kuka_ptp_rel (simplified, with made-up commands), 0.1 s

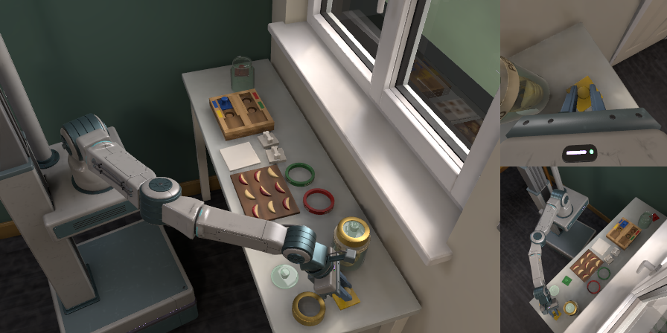R joints 79 83 77 39 110 -52 -9, 509 -701 30, 48 -33 -81, -57 -82 0, 23. Torso joints 393. Base. Camera 26 -1118 1079, 32 63 -71, 89 -46 -1

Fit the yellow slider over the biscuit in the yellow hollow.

PTP_REL {A1 -0.03, A2 -0.09, A3 0.05, A4 -0.08, A5 0.05, A6 -0.13, A7 -0.04}
GRIP(15.6)
